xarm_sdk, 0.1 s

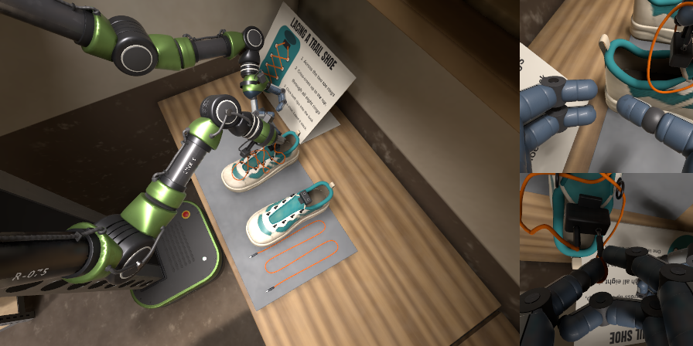R 587 -25 185, 53 28 -80, -40 92 6, 0, tips 0 -8 145, 12 6 145, -12 -21 97. L 646 51 156, 29 -82 -49, -95 -23 -19, 15, tips 0 17 130, 12 -15 130, -12 -15 130. Base. Camera 356 -367 800, 19 36 -91, 88 -47 0
right.set_servo_cartesian([586.8, -25.5, 185.0, 176.0, 36.4, -159.0])
right.set_gripper_position(0)
right.move_thumb(0.0, -8.1, 144.9)
right.move_index(11.5, 5.6, 145.0)
right.move_middle(-11.5, -21.5, 97.4)
left.set_servo_cartesian([646.3, 51.4, 155.8, -158.7, -58.0, -94.9])
left.set_gripper_position(98)
left.move_thumb(0.0, 16.6, 129.7)
left.move_index(11.5, -15.3, 130.4)
left.move_middle(-11.5, -14.8, 130.4)
base.move(0.0, 0.0, 0.0)

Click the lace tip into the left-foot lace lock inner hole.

right.set_servo_cartesian([585.5, -24.4, 183.9, 184.4, 41.4, -153.7])
right.move_thumb(0.0, -7.7, 144.8)
right.move_index(11.5, 2.6, 143.0)
right.move_middle(-11.5, -22.0, 97.1)
left.set_servo_cartesian([646.6, 51.4, 155.6, -158.8, -58.0, -94.8])
left.move_thumb(0.0, 16.7, 129.7)
left.move_index(11.5, -15.0, 130.2)
left.move_middle(-11.5, -15.4, 131.1)
base.move(-0.1, 0.0, 0.0)
